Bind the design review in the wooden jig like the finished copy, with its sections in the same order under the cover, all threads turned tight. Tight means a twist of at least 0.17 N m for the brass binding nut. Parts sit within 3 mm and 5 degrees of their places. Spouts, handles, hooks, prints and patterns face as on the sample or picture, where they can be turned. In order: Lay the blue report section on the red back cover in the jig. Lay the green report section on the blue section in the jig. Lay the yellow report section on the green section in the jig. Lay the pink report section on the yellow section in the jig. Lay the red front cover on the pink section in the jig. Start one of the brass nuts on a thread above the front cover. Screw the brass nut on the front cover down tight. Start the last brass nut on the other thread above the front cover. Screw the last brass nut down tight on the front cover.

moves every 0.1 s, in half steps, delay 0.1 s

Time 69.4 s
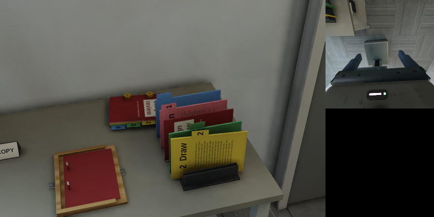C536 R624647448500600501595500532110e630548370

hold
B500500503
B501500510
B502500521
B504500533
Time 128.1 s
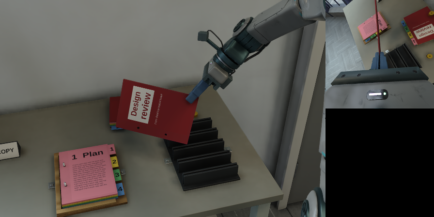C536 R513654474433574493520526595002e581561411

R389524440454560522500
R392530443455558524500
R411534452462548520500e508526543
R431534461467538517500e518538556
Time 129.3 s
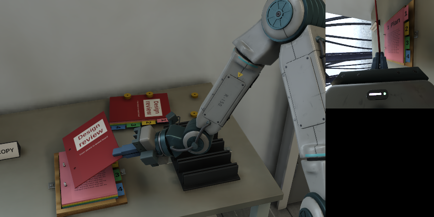C536 R465679447408535520538592513002e560580434

R485544484491508529500e484604560
R489532487495506521500
R492518492497504514500
hold
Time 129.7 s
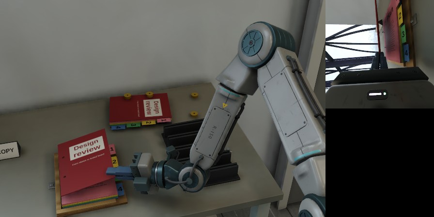C536 R461690443405517526519598504002e555602447

hold
hold
R500504500
R498508500
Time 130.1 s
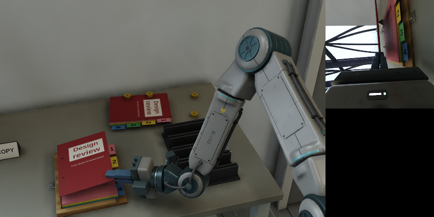C536 R460691443405515526516599503002e554605448

R498510500502500499500
R500510500
R500508500503500497500
R500506500
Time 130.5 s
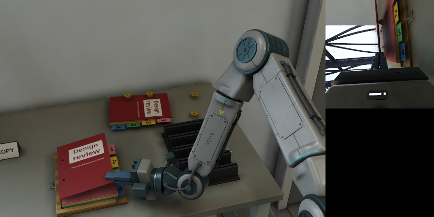C536 R460693443405516526517598504002e553606448

R498504500500500498500
R500504500500500498500
R500502500
hold
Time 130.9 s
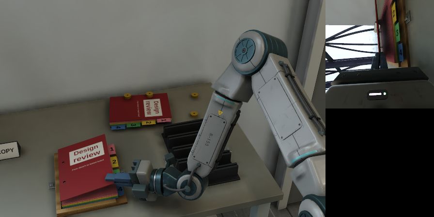C536 R460694443405518526519598505002e552606448

hold
R500502500
R500504500
R500504500500498500500
R500502500
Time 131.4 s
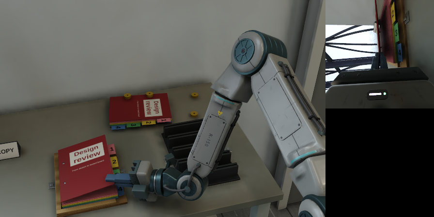C536 R460695443405518526520598505002e552607448

R500502500
hold
hold
hold
R500500500500500498530
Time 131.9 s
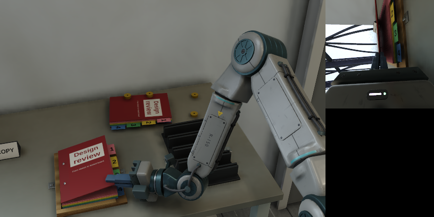C536 R460695443405518526520598505002e552607448

hold
R500498498500500500500
hold
hold
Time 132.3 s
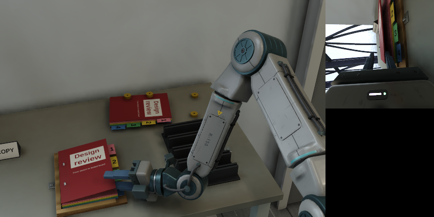C536 R460695443405519526521598505032e552606448

R500500500
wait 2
R513500497e513502505
R529500492
R546500488
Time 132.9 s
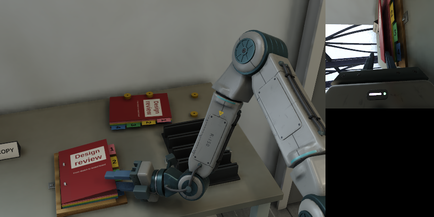C536 R462695442405519526520598505032e553606448

R553496486500500498500
R542484489505498495500
R522470493509496488500e516442475
R499448498513490479500
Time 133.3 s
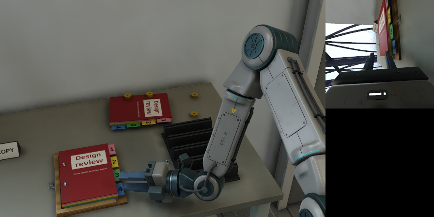C536 R471693440405520525523597507032e557603448

R484430500517488471514
R477426509520484468500
R481434518516484467500e513396411
R497448538510484467500e539426433
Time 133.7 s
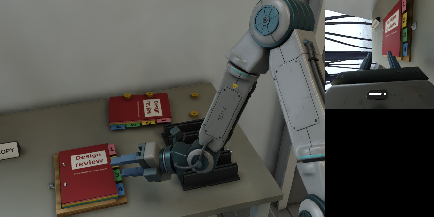C536 R468680441409537520541589522046e557581433

R512462552504484468500e552456461
R520482552500488473500e550482487
R521496542500494482500e541500508
R517502531498496489500e537510517
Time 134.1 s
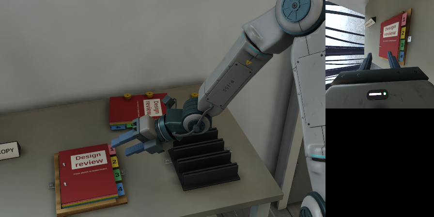C536 R470673450417554513555578528046e566570424

R518502529496496491500
R518504527496496489500e554528531
R518502527496496489500e560532533
R521502534496496491500e539522520
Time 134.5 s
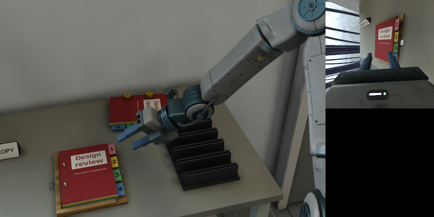C536 R474673456421561510560575528046e575573428

R526506545496496489500
R533512551495496485500
R537510552494494482500
R546514565493494480500
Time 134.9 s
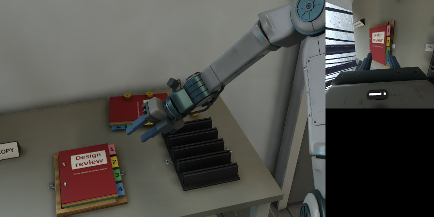C536 R479675466426567506566570528046e575573428

R558520584492494473500
R565526598493492468500
R568528603496490464500
R569530605501488463500
